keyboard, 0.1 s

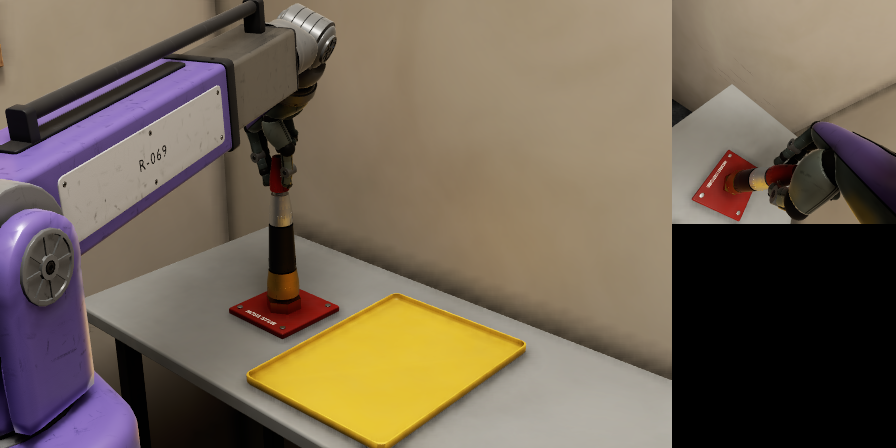R -89 464 1283, 17 98 -4, -61 14 78, 21, tips 15 28 122, 24 63 123, 7 65 123, -8 29 69, -16 30 59. Base. Camera 1483, 0 39 92, 100 1 0

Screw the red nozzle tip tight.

> f1 s1 e12 x15 middle 0 -1 -1
